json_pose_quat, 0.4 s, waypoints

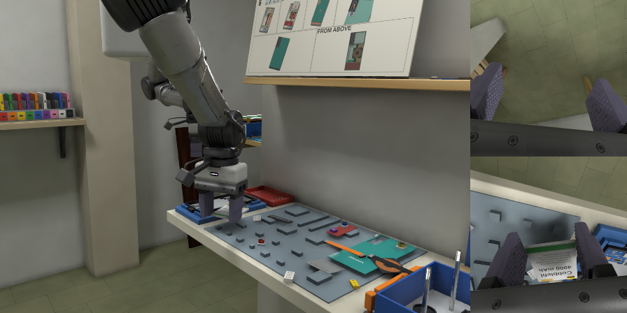R 180 -389 41, 0 0 -100, -82 57 0, 55. L 140 235 49, 0 0 -100, 0 100 0, 94. Base. Camera 122 -1128 314, 11 97 -21, 99 -11 1
{"right": {"position": [0.180, -0.389, 0.041], "rotation": [0.000, 0.466, -0.885, 0.002], "gripper": 0.055}, "left": {"position": [0.140, 0.235, 0.049], "rotation": [0.000, 0.000, -1.000, 0.000], "gripper": 0.094}, "base": [0.000, 0.000, 0.000]}

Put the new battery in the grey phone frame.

{"right": {"position": [0.093, -0.368, 0.041], "rotation": [0.003, 0.354, -0.935, 0.002], "gripper": 0.053}}
